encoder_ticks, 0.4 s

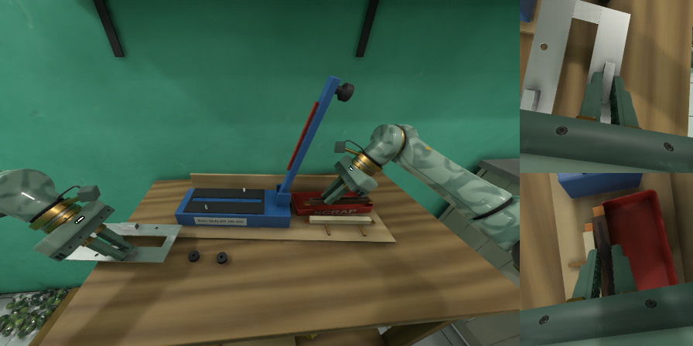R joints 82 42 -56 84 -116 107 -90, 579 -189 90, 0 53 -85, 100 5 3, 15. L joints 95 84 -87 113 -85 86 -93, 419 321 64, -2 -57 -82, -100 2 1, 11. Torso joints 241. Base. Head 1 34. Camera 197 2 434, 83 2 -56, 2 -100 0
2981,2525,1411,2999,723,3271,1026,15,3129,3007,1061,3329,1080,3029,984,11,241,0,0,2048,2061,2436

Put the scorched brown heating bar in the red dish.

3011,2459,1402,2864,691,3285,936,0,3129,3008,1061,3330,1081,3027,984,0,242,0,0,2048,2061,2436
